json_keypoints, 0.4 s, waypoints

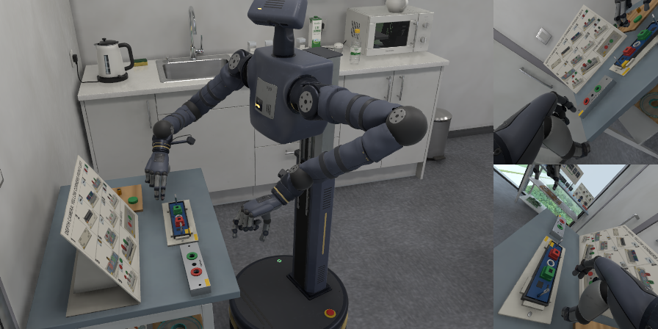R 491 -85 83, 18 11 -98, 46 87 18, 63, tips 15 8 124, 24 84 126, 6 86 125, -10 40 66, -21 39 59. L 378 329 122, 31 10 -94, -90 36 -26, 43, tips 15 -7 124, 15 -86 125, 6 -43 75, -10 -40 66, -21 -39 60. Base. Camera 873 1213 897, -43 -77 -48, -87 50 -2
{"right": {"points": [468.7, -97.7, 200.7, 471.7, -120.7, 75.9, 509.4, -48.6, 91.0], "thumb": [14.9, 7.6, 124.4], "index": [23.7, 84.3, 125.5], "middle": [6.2, 86.4, 125.3], "ring": [-10.2, 40.0, 65.7], "little": [-21.2, 39.1, 59.2]}, "left": {"points": [340.9, 316.6, 235.6, 350.3, 340.0, 114.2, 406.5, 317.8, 130.4], "thumb": [14.7, -7.3, 124.5], "index": [15.2, -86.4, 125.5], "middle": [6.0, -43.3, 74.6], "ring": [-9.5, -40.2, 65.7], "little": [-21.3, -39.2, 59.6]}, "base": [0.0, 0.0, 0.000]}

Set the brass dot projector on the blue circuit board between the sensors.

{"right": {"points": [495.8, -173.4, 191.6, 520.8, -185.2, 72.1, 555.5, -150.8, 86.9], "thumb": [14.9, 24.3, 124.4], "index": [23.7, 70.5, 125.6], "middle": [6.2, 67.2, 125.4], "ring": [-10.2, 39.9, 65.7], "little": [-20.8, 39.1, 59.3]}, "left": {"points": [341.3, 317.2, 235.2, 350.7, 340.7, 113.8, 406.9, 318.4, 130.0], "thumb": [14.7, -7.4, 124.5], "index": [15.2, -86.2, 125.5], "ring": [-9.5, -40.2, 65.8], "little": [-21.2, -39.2, 59.7]}, "base": [0.1, 0.0, 0.000]}
